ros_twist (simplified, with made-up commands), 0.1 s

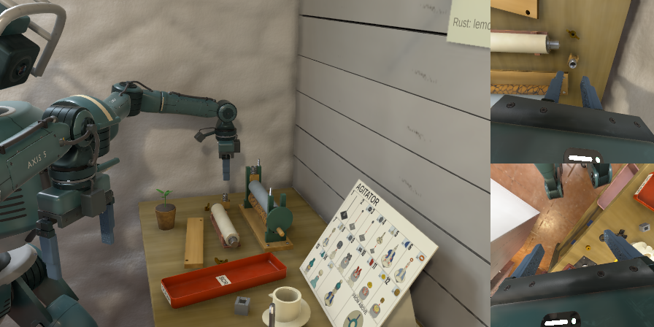R 283 -58 276, 0 0 -100, 0 100 0, 110. L 137 730 118, 1 1 -100, -48 87 0, 33. Base. Camera 809 -575 675, -40 86 -33, 91 42 1

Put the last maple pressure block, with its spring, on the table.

right_twist: {linear: {x: 0.000, y: 0.000, z: 0.000}, angular: {x: 0.00, y: 0.00, z: 0.00}}
right_gripper: {position: 0.110}
left_twist: {linear: {x: 0.121, y: 0.024, z: 0.183}, angular: {x: -0.05, y: 0.01, z: 0.39}}
left_gripper: {position: 0.033}
cmd_vel: {linear: {x: 0.000, y: 0.000}, angular: {z: 0.00}}
